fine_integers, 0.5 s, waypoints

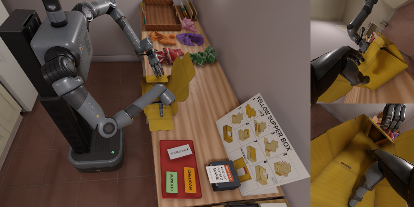R 522 -74 820, 2 -4 -100, 4 100 -4, 96, tips 18 -33 111, 33 139 101, 6 149 105, -21 138 103. L 514 138 911, 42 -38 -82, -2 90 -43, 50, tips 17 -15 123, 27 -82 125, 6 -79 125, -15 -79 121. Base. Camera 368 -781 1743, 10 62 -78, 99 -9 6
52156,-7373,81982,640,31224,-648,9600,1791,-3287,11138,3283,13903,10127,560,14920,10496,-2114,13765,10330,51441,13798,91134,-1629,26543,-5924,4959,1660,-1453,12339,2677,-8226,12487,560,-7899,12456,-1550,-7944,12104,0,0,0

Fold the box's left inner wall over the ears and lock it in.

51997,-7108,86438,1255,31347,-655,8092,1660,-150,12347,2792,9449,12504,560,9509,12489,-1674,9493,12135,51676,13955,90058,-1653,26673,-5572,3471,1668,-1447,12340,2576,-6976,12418,560,-7815,12483,-1578,-7955,12099,2,1,-6
